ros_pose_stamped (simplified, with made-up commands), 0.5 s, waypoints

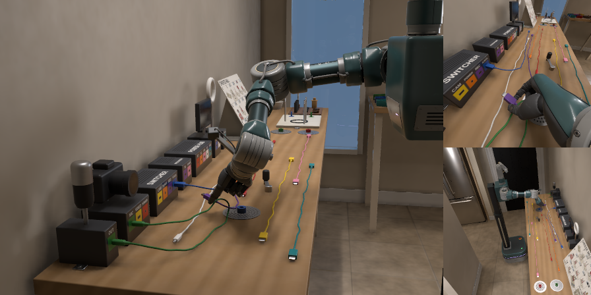R 531 -21 47, 55 -6 -83, -12 -99 -1, 5, tips 20 32 126, 16 60 126, 7 45 62, -10 43 56, -22 42 51. Base. Camera 345 1136 454, 14 -96 -23, -99 -14 -2
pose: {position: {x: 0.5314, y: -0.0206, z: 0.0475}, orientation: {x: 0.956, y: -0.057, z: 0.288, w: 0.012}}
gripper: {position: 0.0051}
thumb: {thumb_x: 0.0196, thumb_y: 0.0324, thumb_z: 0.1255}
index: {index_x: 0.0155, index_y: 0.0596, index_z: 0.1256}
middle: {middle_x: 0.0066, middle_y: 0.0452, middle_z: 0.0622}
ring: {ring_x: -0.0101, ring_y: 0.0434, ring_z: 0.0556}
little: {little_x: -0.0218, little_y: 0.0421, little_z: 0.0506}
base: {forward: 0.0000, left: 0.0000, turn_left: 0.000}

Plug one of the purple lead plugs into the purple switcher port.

pose: {position: {x: 0.4701, y: 0.0383, z: 0.0384}, orientation: {x: 0.961, y: -0.049, z: 0.271, w: 0.010}}
gripper: {position: 0.0000}
thumb: {thumb_x: 0.0166, thumb_y: 0.0504, thumb_z: 0.1195}
index: {index_x: 0.0185, index_y: 0.0436, index_z: 0.1206}
middle: {middle_x: 0.0065, middle_y: 0.0449, middle_z: 0.0628}
ring: {ring_x: -0.0102, ring_y: 0.0431, ring_z: 0.0555}
little: {little_x: -0.0213, little_y: 0.0419, little_z: 0.0508}
